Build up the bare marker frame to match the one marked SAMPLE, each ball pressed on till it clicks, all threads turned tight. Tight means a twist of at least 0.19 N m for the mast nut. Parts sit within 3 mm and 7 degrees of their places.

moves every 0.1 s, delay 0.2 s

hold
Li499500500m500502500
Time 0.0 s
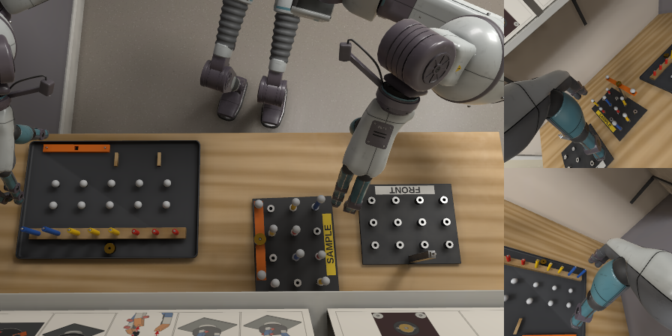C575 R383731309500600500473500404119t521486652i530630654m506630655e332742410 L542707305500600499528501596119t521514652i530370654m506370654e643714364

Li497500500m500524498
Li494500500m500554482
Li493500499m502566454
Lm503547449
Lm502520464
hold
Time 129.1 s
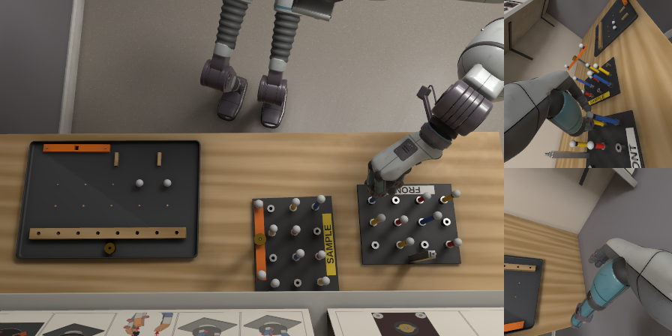C575 R335711323500600500454500411119t521486652i530630654m506630655e324728433 L572756305506591460591512541005t518459653i524424655m509444578e663728422

L497477501t502507501i499494500m500501505
L482475503500498500500i500497500m500501510
L465481505501496500500t502501500m500500510
L451488507502495501500
L445493507502494501500t501500500
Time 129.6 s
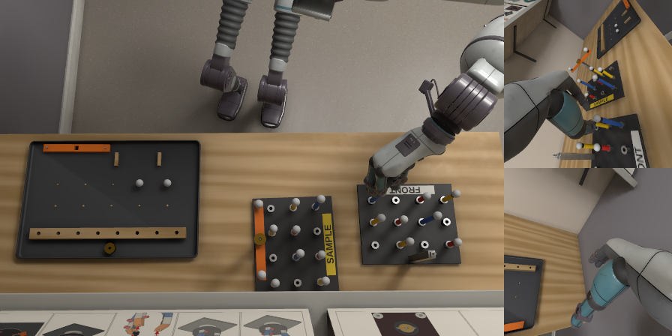C575 R335711323500600500454500411119t521486652i530630654m506630655e324728433 L569749306506591460590512542015t520467653i523417655m509446584e663728419

L443497508502493501500m499500502
L442498508502492502500m499500502
L443498509502492502500
Re500500499 L443498509502491502500e473492436
L443499508502490502500e467489434
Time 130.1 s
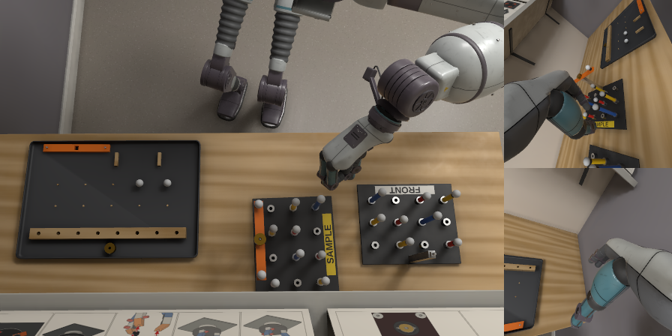C575 R335711323500600500454500411119t521486652i530630654m506630655e324728433 L542745309509593464584512552015t521467653i523417655m508446592e658725394

L443499508502490503500e460487432
L443500508503490503500e455489433
L443500508502489503500e448486434
L444500508502489503500
L444500509502489503500
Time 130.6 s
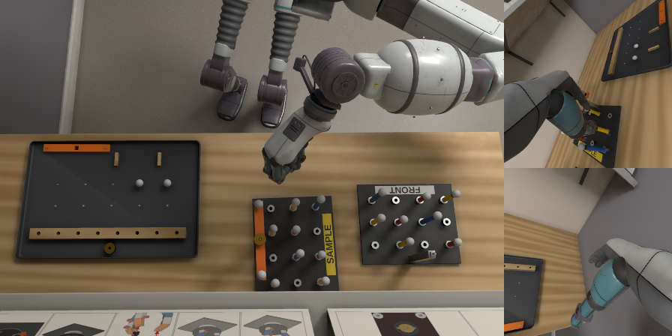C575 R335711323500600500454500411119t521486652i530630654m506630655e325728433 L513745314510595470573514566015t521467653i523417655m508446593e640720359

L443500509502489503500
L443501508502488503500e428485451
L443502508501488503500e426486457
L444501509501488503500e425487464
L444502509501489504500e425490471
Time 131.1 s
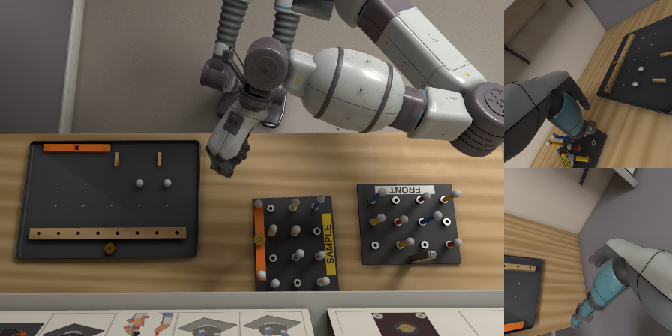C575 R335711323500600500454500411119t521486652i530630654m506630655e325728433 L484745318509597476557514581015t521467653i523417655m508446593e607713329

L444501508501489504500e426487477
L444504509501489504500e430475486
L444503509500489504500e432460495
L444503508499489504500e435453502
L445504509500489504500e434463505
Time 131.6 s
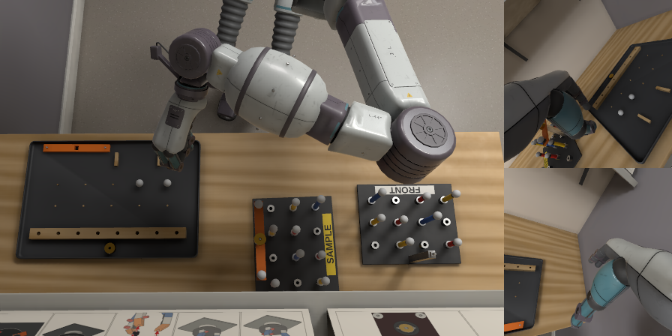C575 R335711323500600500454500411119t521486652i530630654m506630655e325728433 L455747322507598481539515591015t521467653i523417655m508446593e569706315

L445505508500490504500e435481504
L445506508500490504500e435483508
L445508508500491504500e438482512
L445508508499491504500e439490513
L445510509499492504500e439504512
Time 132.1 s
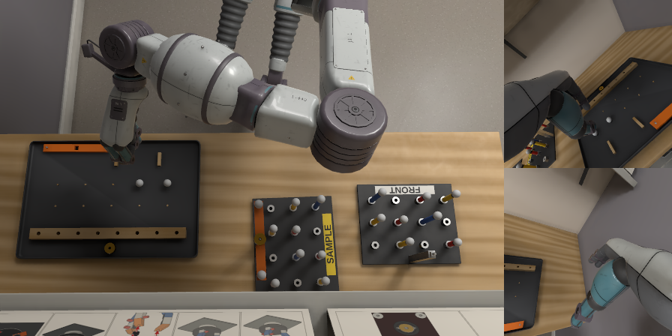C575 R335711323500600500454500411119t521486652i530630654m506630655e325728433 L426749327505598483519516597015t521467653i523417655m508446593e535690317

L445514509499493504500e441512512
L447518508499494503500
L449521507499495503500e447526512
L457529506499496503500e456529510
L467534505499497502500e466525509
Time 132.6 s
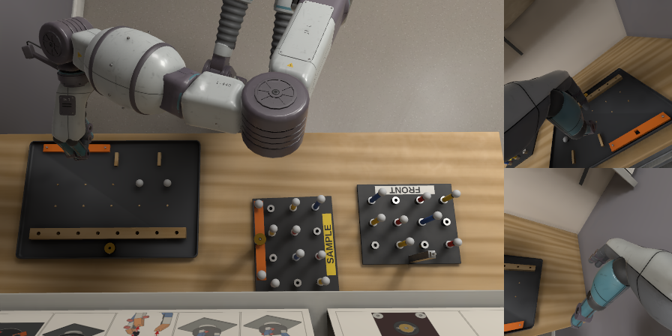C575 R335711323500600500454500411119t521486652i530630654m506630655e325728433 L397755331502599483504517598015t521467653i523417655m508446593e504690323

L481533503e479521505
L493527501e491515501
L500516499500500501500
hold
hold
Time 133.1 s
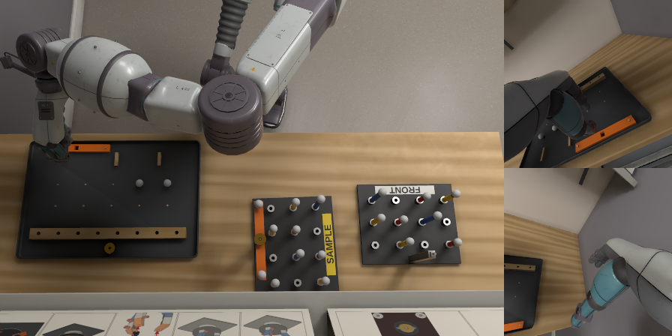C575 R335711323500600500454500411119t521486652i530630654m506630655e325728433 L382770333501598482499518598015t521467653i523417655m508446593e488702327

hold
Re500500501 L500507500e501515496
L500513500e501526494
L500517500500501500500e500526495
L500516500e501514497
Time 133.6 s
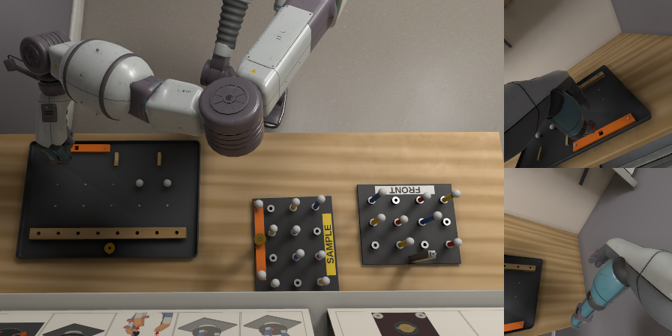C575 R335711323500600500454500411119t521486652i530630654m506630655e325728433 L383772333500598483499517598015t521467653i523417655m508446593e488705326

L500513500
L500510501
L500508501
L500508499
L501507494e502508498
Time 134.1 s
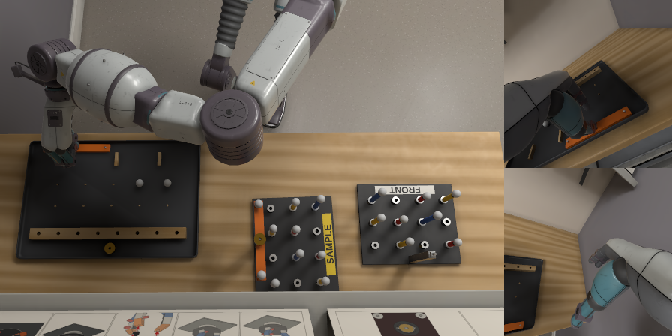C575 R335711323500600500454500411119t521486652i530630654m506630655e325729433 L383780333500598483500517598015t521467653i523417655m508446593e488713325

L501507489e505512496
L500507486e506515495
L500507485t502502501e506516495
L500507485
L500506486
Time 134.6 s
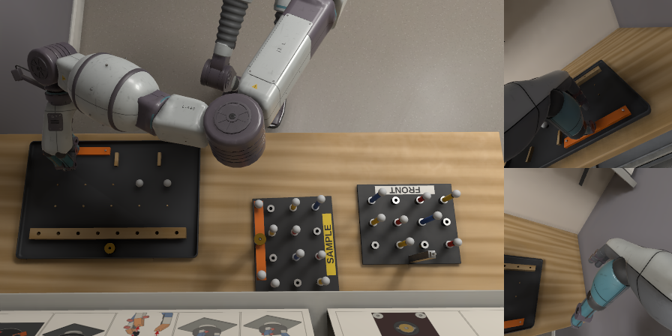C575 R335711323500600499454500411119t521486652i530630654m506630655e325728433 L383780331500599483500517599014t520466653i523417655m508446593e489716324

L500504491
L500499497t503500500
L500490505
L500479512e498484503
L500473516t499499500e497474505
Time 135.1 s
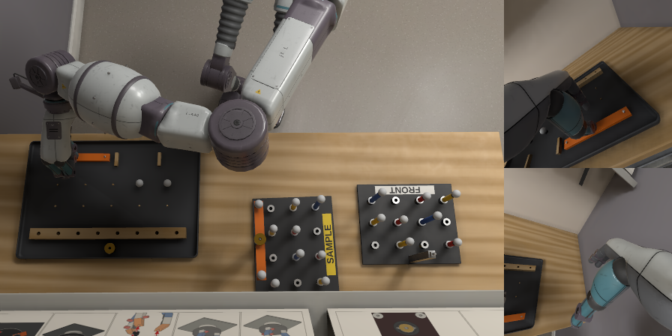C575 R335711323500600500454500411119t521486652i530630654m506630655e325729433 L383780326500599484500516599016t521468654i523417655m508446593e491718323

L500473516e495476506
L500484510e498488503
L500494503e499497501
Le500500500
hold
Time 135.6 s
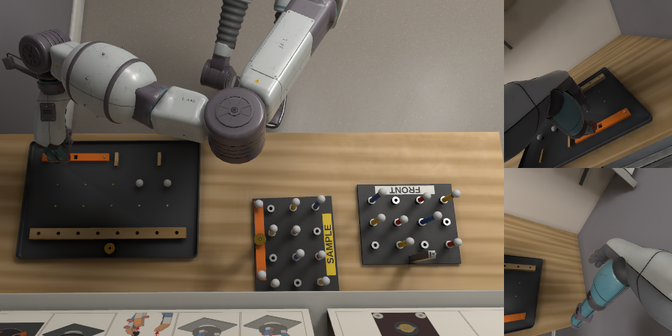C575 R335711323500600500454500411119t521486652i530630654m506630655e325728433 L383769333500598482500518598015t522467654i523417655m508446593e489710325

hold
Lt500505501i499493501
Lt499519502i498478502
Lt499535501i498465500
Lt500539497i499466497
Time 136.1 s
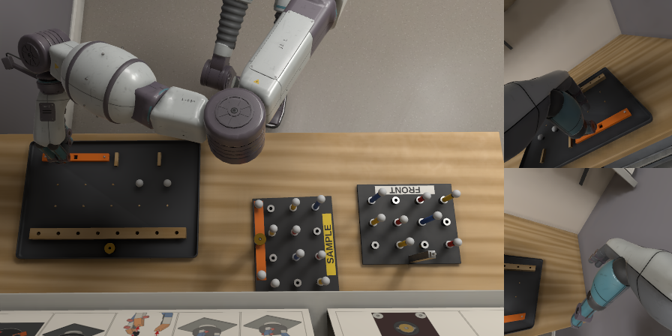C575 R335711323500600500454500411119t521486652i530630654m506630655e325728433 L383769333500598483500517598017t522468654i523416655m508446593e489710325

Lt501528496i501476496
Li501488497
hold
hold
hold
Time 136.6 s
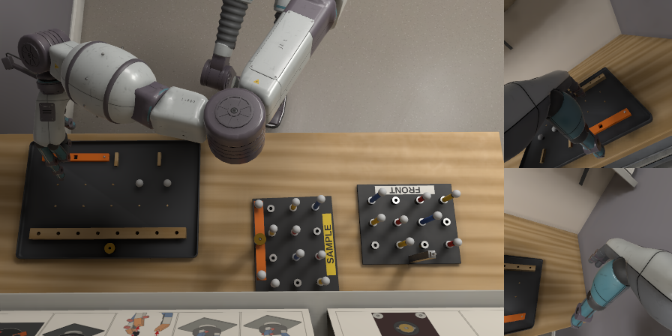C575 R335711323500600500454500411119t521486652i530630654m506630655e325728433 L383769333500598483500517598083t522512652i522372653m508446593e489710325

hold
L500500500502500500500t500497501i500510502
L500500499503500500500t500494501i500513502
L500500499504500500500t500491501i500514501
L499500499504500500500t499490500i499511500
L499500499504500500500t499490500i499511500
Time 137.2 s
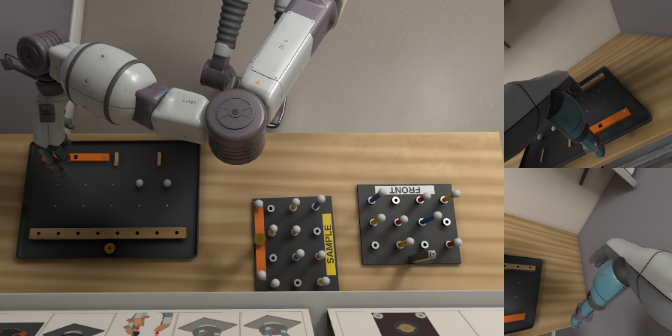C575 R335711323500600500454500411119t521486652i530630654m506630655e325728433 L383769333500599485500515599075t522509653i522382655m508446593e490710324

L500500499504500500500t500490500i500511496
L500501499504500500500t500489500i501511490
L500502499504500500500t500490499i502509486
L500502499504500500500t501490493i503508485
L500503499504500500500t502489485i502508490
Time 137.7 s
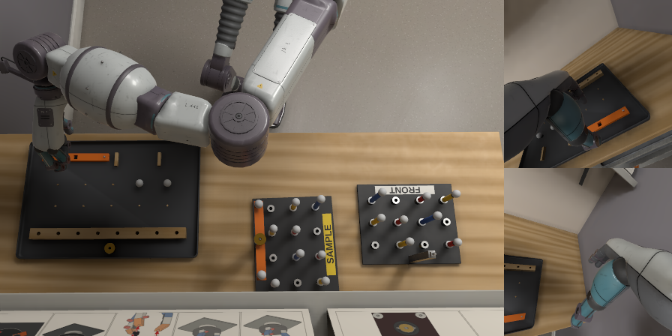C575 R335711323500600500454500411119t521486652i530630654m506630655e325728433 L383769332500600492500508600048t521492653i522402647m508446593e491712323

L500504499503500500500t503489482i502509496
L500505499503500500500t501491487i501509499
L500506500t500492494i500505500
L500507500502500501500t500491498i500503500e501503499
L500507500t500502502i500501500e501503499
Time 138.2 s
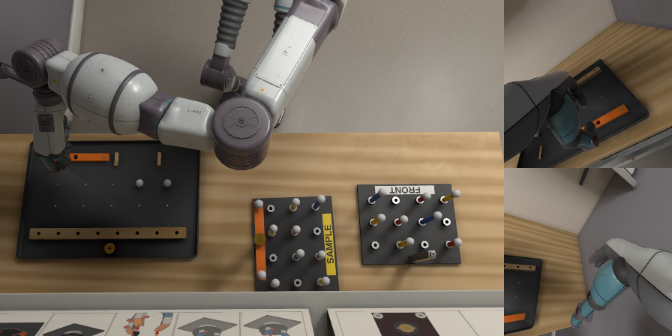C575 R335711323500600500454500411119t521486652i530630654m506630655e325728433 L383771332500600498500502600024t524475634i525416635m508446593e492715322

L500507500501500500500t501501500i501505499m500500498e502501499
L500507500t500499499i500501500m501500500e499504500
L500507500t500494498m500500501e499504500
L500507500
L500507500t500499499i500501499m500499500
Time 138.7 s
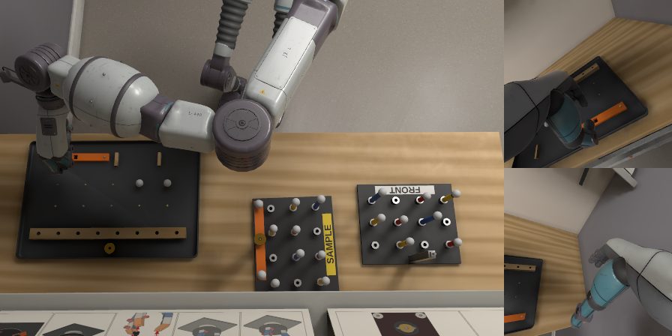C575 R335711323500600500454500411119t521486652i530630654m506630655e325729433 L383775332500600500500500600018t524471634i526419635m509446592e492716322

L500506500t500498499i501504498m500500497
L500505500t500499500i500499500m501500500
L500505500i500500501m500500501
L500505500i500497501
L500504500
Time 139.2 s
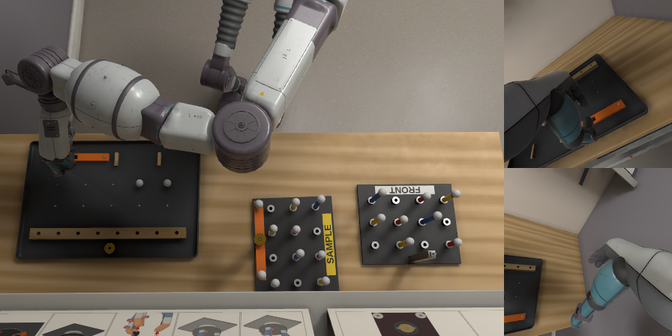C575 R335711323500600500454500411119t521486652i530630654m506630655e325729433 L383778332500600500500500600014t524467632i526419634m509446592e492718322

L500503500i500499500
hold
hold
hold
L500507501500498500500
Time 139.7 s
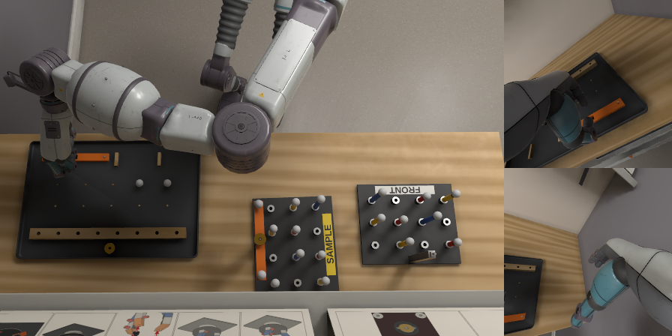C575 R335711323500600500454500411119t521486652i530630654m506630655e325729433 L383779332500600500500500600015t524467633i526418635m508445593e492719322

L500513501500496500500
L500517501500496500500
L500514500e498504501
L500512500
L500510500t500499500i500501500
L500508500t500496500i500505500
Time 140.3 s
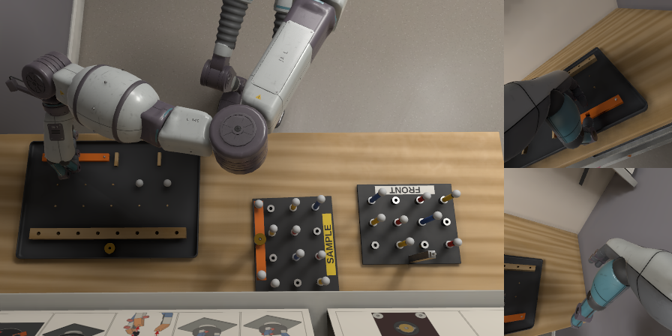C575 R335711323500600500454500411119t521486652i530630654m506630655e325729433 L383785333500600500495500600015t524467633i526418635m508445593e491723322

L500508499t500496501
L500508499i501505500
Li501505500
Lt500498501i500505500
Lt500498501i500505500
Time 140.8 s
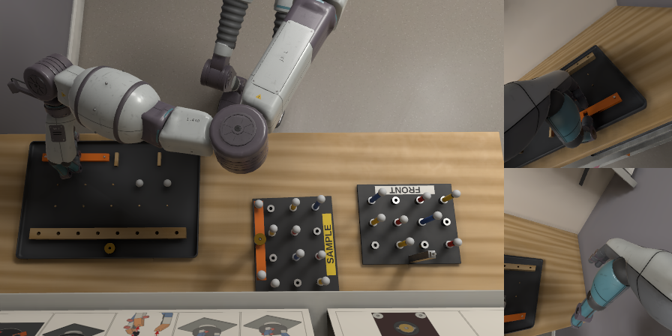C575 R335711323500600500454500411119t521486652i530630654m506630655e325728433 L382787333499600501495499600009t524463632i526422635m508445593e491724322

Lt500497501i500505500
Lt500501500i500501499
L501504500t501498499i501503498m500500497
L501501500m500501496
L500497500t501496499i501504498
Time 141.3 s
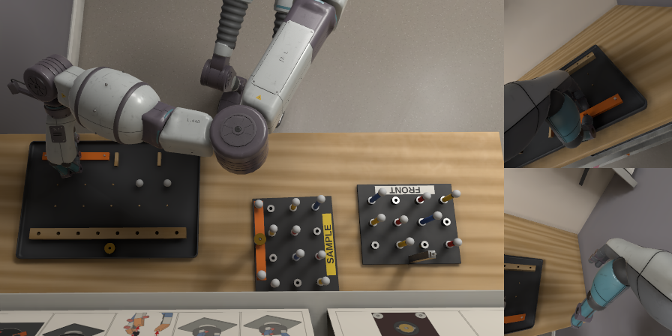C575 R335711323500600500454500411119t521486652i530630654m506630655e325728433 L383787333499600501495499600006t524462633i527427636m508445593e491724322

L500492500t500496499m500500496
L500484500i500504499m500500496
L502476499m500500496
L507466498m500500496e508476498
L513458496e515455498
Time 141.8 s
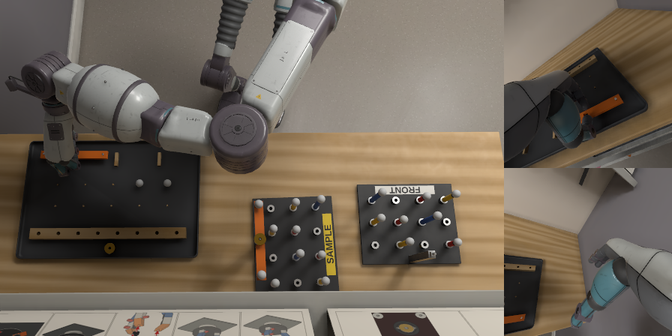C575 R335711323500600500454500411119t521486652i530630654m506630655e325728433 L383783332500600500495500600005t524462633i527427636m509446586e491722322

L523455493m500499497e524451496
L533456490e534447496
L541462487e543454494
L546467485e549454496
L549473484e551464496
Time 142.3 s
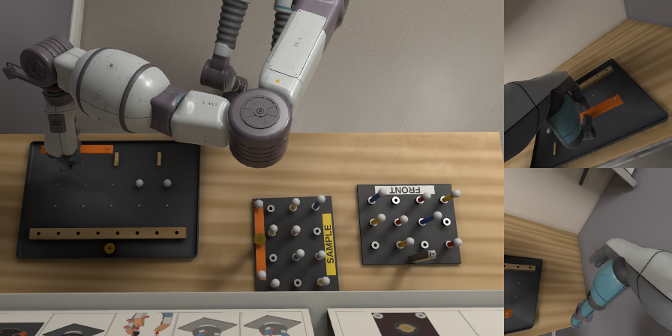C575 R335711323500600500454500411119t521486652i530630654m506630655e325728433 L394762329499600499495501600006t524462633i527427636m509445581e500703321

L551477485e555477494
L552481484e555489493
L553483483e557493494
L553485483e558495496
L554487484e556497499
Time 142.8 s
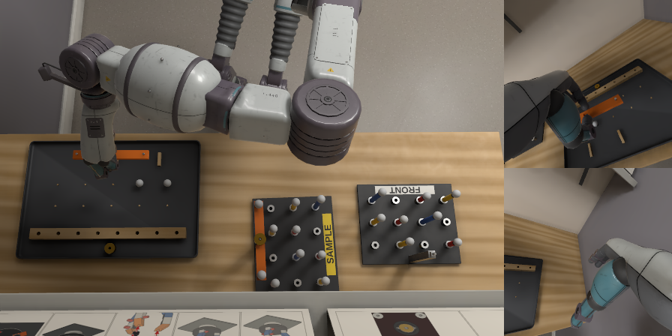C575 R335711323500600499454500411119t521486652i530630654m506630655e325729433 L419750322499600499496501600006t524462633i527427636m509445581e527687318

L554489484e558499501
L554490483e558500504
L554491483e559503506
L555492484e560504509
L555492484e559508511
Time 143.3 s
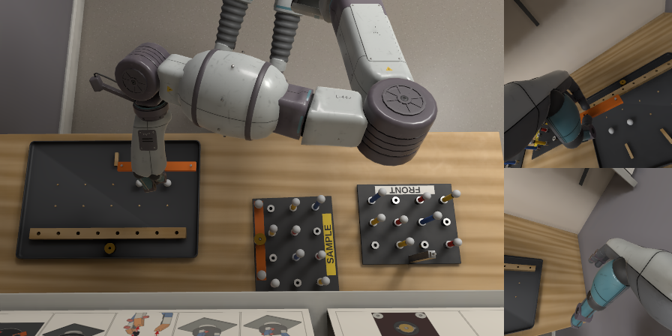C575 R335711323500600499454500411119t521486652i530630654m506630655e325729433 L447743313499600499496501600006t524462633i527427636m509445581e557686319

L554493483501499500500e557508514
L554495483e556509517
L554495483e556517517
L555496484
L555496483
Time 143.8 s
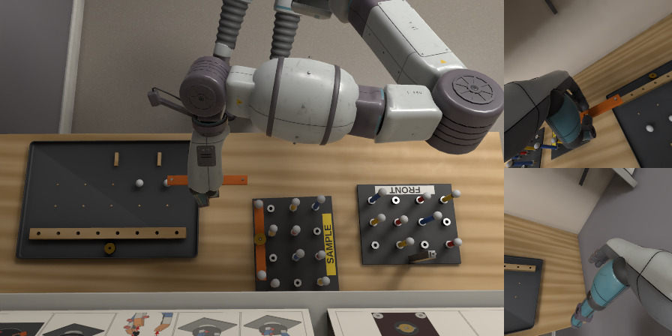C575 R335711323500600499454500411119t521486652i530630654m506630655e325728433 L475740305499600500495500600006t524462633i527427636m509445581e588689325

L555496483
L554497483e549514529
L554498484e546513531
L554498484e543514532
L555498483e539517532
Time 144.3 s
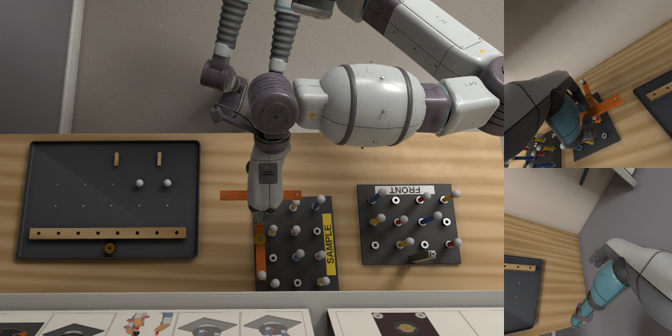C575 R335711323500600500454500411119t521486652i530630654m506630655e325729433 L504738296499600500495500600006t524462633i527427636m509445581e614699338

L555499483e539518534
L555499483e534518533
L555499483e531517533
L555499483e528515533
L554500483
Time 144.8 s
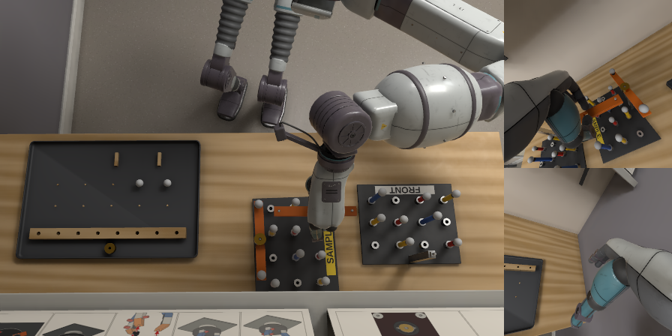C575 R335711323500600500454500411119t521486652i530630654m506630655e325729433 L532737288500600500495500600006t524462633i527427636m509445581e635708355

L554500483
L555501483
L555501483
L555503483500500500500
L554504483
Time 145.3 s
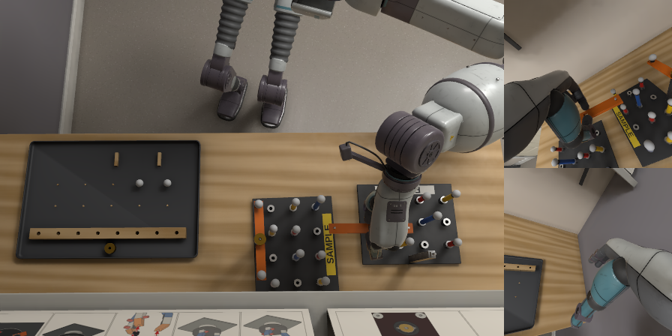C575 R335711323500600500454500411119t521486652i530630654m506630655e325729433 L560737279500600500494500600006t524462633i527427636m509445581e647716371

L554506484
L551509485
L546511486
L528508491
L511503497
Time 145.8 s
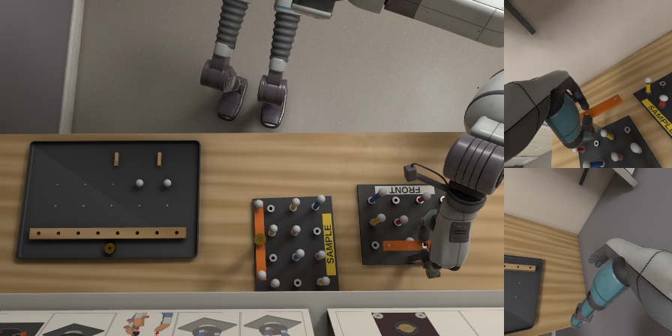C575 R335711323500600500454500411119t521486652i530630654m506630655e325729433 L588740271500600501495499600006t524462633i527427636m509445581e654722383

hold
hold
hold
hold
L504509499
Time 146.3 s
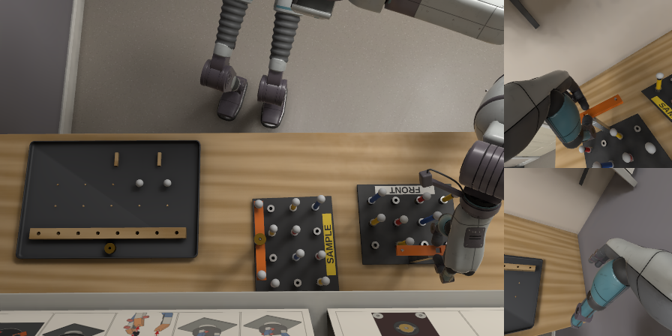C575 R335711323500600500454500411119t521486652i530630654m506630655e325728433 L593742269500600500494500600006t524462633i527427636m509445581e655724386

L507516498
L506513498
L503504499
hold
hold
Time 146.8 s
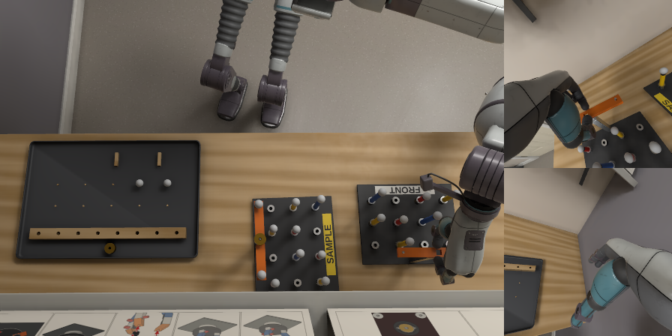C575 R335711323500600500454500411119t521486652i530630654m506630655e325729433 L595746269500600500495500600006t524462633i527427636m509445581e655724387

L499502499499499501500
L498504499499498502500
L499507499
L500507500
L500508500
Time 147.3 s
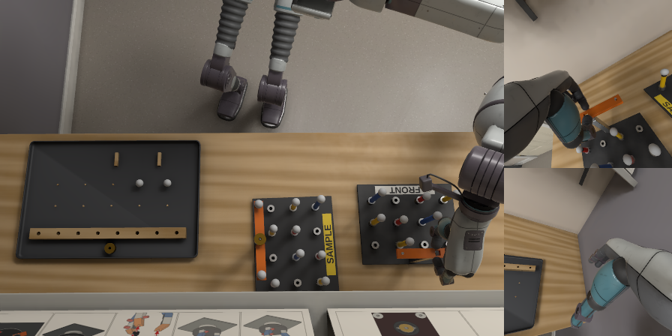C575 R335711323500600500454500411119t521486652i530630654m506630655e325728433 L594747268499600499493501600006t524462633i527427636m509445581e656725388

L500508500
L500508500
L500507500
hold
hold
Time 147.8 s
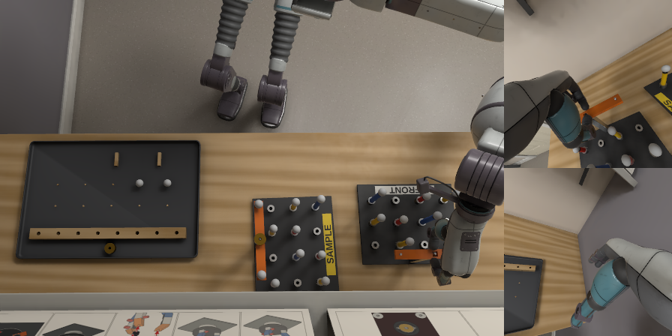C575 R335711323500600500454500411119t521486652i530630654m506630655e325728433 L594751268498600499493501600006t524462633i527427636m509445581e656725389

hold
L500501500500497500500
L500502500500495500500
L500502500500496500500
Lt500497499i500503498
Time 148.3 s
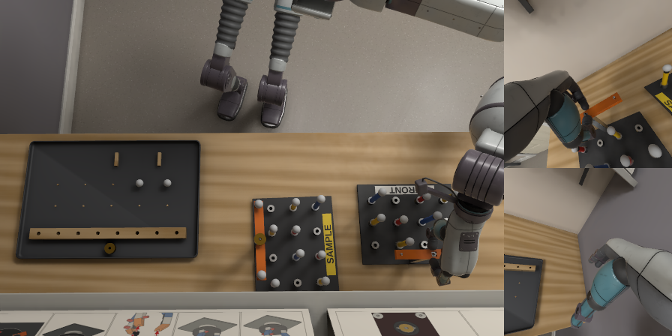C575 R335711323500600500454500411119t521486652i530630654m506630655e325728433 L594752268498600499490501600006t524462633i527427636m509445581e656725389

Lt500499500i500501500
Lt500501500i500499500
hold
Lt500502500i500498500
Lt500503500i499494500m500501504
Lt500506500i499491499m500500507
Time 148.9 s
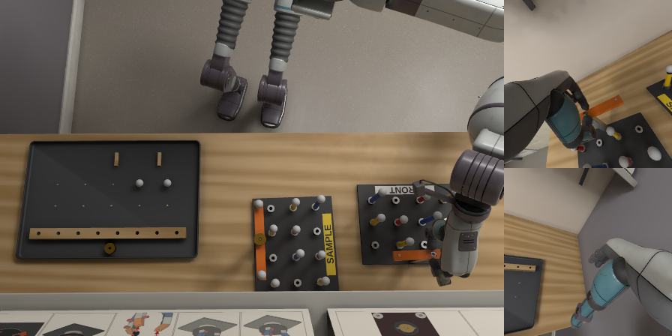C575 R335711323500600500454500411119t521486652i530630654m506630655e325728433 L594752268498600499488501599007t524463633i527427636m509445581e656725389

Lt500507501i499491499m500500508
Lt500504500m500500507
Lt500501500
Lt500499500
Lm500500501
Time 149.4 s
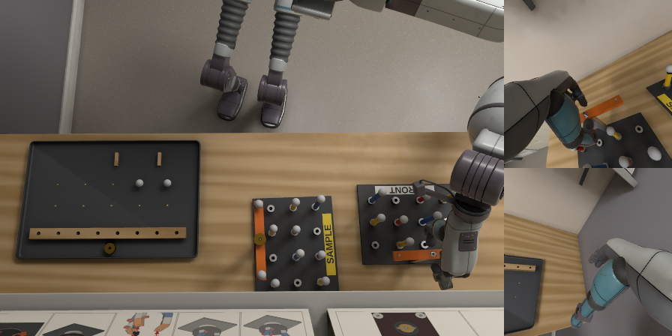C575 R335711323500600500454500411119t521486652i530630654m506630655e325728433 L594752268498600499488501599018t524470633i526416635m509446591e656725389

hold
Lm500500501
L500499500t501501500i500498500
L500495500t500502500
L500490500
L500484500t500501500
L499481500
L500481500
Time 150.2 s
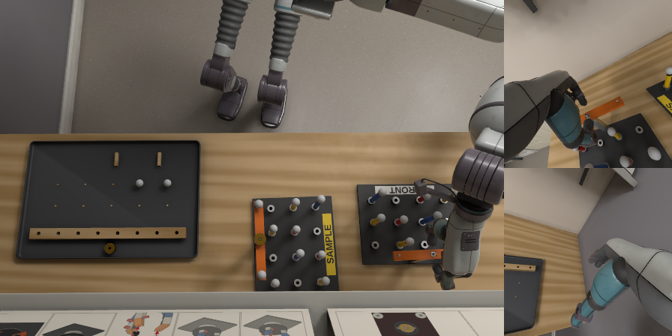C575 R335711323500600500454500411119t521486652i530630654m506630655e325728433 L594750268498600499488501599020t524470634i525414635m509446593e656725388

L500485500
L500491500
L500497500
hold
hold
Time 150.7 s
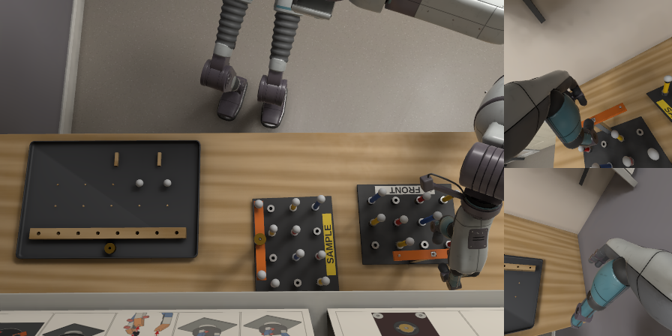C575 R335711323500600500454500411119t521486652i530630654m506630655e325728433 L594743268498600499488501599020t524470634i525414635m509446593e655724386

L488500500500502500500t500499500
L474500501500504500500i500501500
L459500501500506500500
L450500501500508500500
L444500502500510500500
L443500502500512500500
